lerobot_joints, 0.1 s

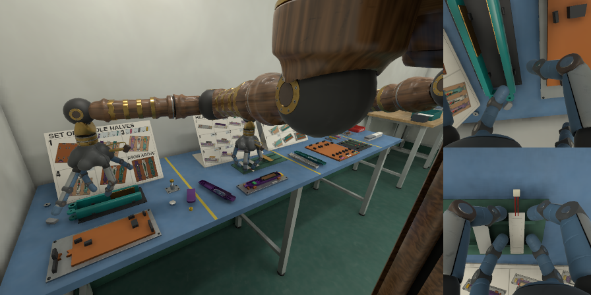R joints 25 73 -96 87 73 -84 11, 708 -33 822, 0 0 -100, 60 80 0, 52, tips 0 -36 179, 35 0 178, 0 36 179, -36 0 179. L joints -6 78 90 92 -78 -90 -40, 599 643 914, 0 0 -100, -70 -71 0, 47, tips 0 34 179, 146 0 157, 0 -33 179, -144 0 159. Torso joints 324. Base. Camera -125 494 1339, 84 -38 -39, -40 -91 2
{"right_j1.pos": 24.8, "right_j2.pos": 72.8, "right_j3.pos": -95.6, "right_j4.pos": 86.6, "right_j5.pos": 72.8, "right_j6.pos": -83.5, "right_j7.pos": 10.5, "right_grip.pos": 27, "right_thumb_x.pos": 0.0, "right_thumb_y.pos": -35.6, "right_thumb_z.pos": 178.6, "right_index_x.pos": 35.0, "right_index_y.pos": -0.4, "right_index_z.pos": 178.4, "right_middle_x.pos": -0.4, "right_middle_y.pos": 35.9, "right_middle_z.pos": 178.8, "right_ring_x.pos": -35.8, "right_ring_y.pos": 0.1, "right_ring_z.pos": 178.7, "left_j1.pos": -6.4, "left_j2.pos": 78.0, "left_j3.pos": 90.3, "left_j4.pos": 91.8, "left_j5.pos": -77.7, "left_j6.pos": -90.0, "left_j7.pos": -40.2, "left_grip.pos": 24, "left_thumb_x.pos": 0.0, "left_thumb_y.pos": 33.5, "left_thumb_z.pos": 178.8, "left_index_x.pos": 146.2, "left_index_y.pos": 0.2, "left_index_z.pos": 157.1, "left_middle_x.pos": -0.1, "left_middle_y.pos": -33.1, "left_middle_z.pos": 178.8, "left_ring_x.pos": -144.1, "left_ring_y.pos": -0.1, "left_ring_z.pos": 159.3, "t1.pos": 324.4, "forward.pos": 0.0, "left.pos": 0.0, "turn_left.pos": 0.0}

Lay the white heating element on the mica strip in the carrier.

{"right_j1.pos": 24.8, "right_j2.pos": 72.8, "right_j3.pos": -95.5, "right_j4.pos": 86.7, "right_j5.pos": 72.7, "right_j6.pos": -83.5, "right_j7.pos": 10.6, "right_grip.pos": 24, "right_thumb_x.pos": 0.0, "right_thumb_y.pos": -31.6, "right_thumb_z.pos": 178.6, "right_index_x.pos": 32.0, "right_index_y.pos": -0.4, "right_index_z.pos": 178.4, "right_middle_x.pos": -0.4, "right_middle_y.pos": 32.0, "right_middle_z.pos": 178.8, "right_ring_x.pos": -31.8, "right_ring_y.pos": 0.1, "right_ring_z.pos": 178.7, "left_j1.pos": -6.4, "left_j2.pos": 78.0, "left_j3.pos": 90.3, "left_j4.pos": 91.8, "left_j5.pos": -77.7, "left_j6.pos": -90.0, "left_j7.pos": -40.2, "left_grip.pos": 24, "left_thumb_x.pos": 0.0, "left_thumb_y.pos": 33.8, "left_thumb_z.pos": 177.9, "left_index_x.pos": 146.3, "left_index_y.pos": 0.2, "left_index_z.pos": 157.0, "left_middle_x.pos": -0.1, "left_middle_y.pos": -33.5, "left_middle_z.pos": 179.0, "left_ring_x.pos": -146.6, "left_ring_y.pos": -0.2, "left_ring_z.pos": 156.9, "t1.pos": 324.4, "forward.pos": -0.2, "left.pos": 0.1, "turn_left.pos": 0.0}
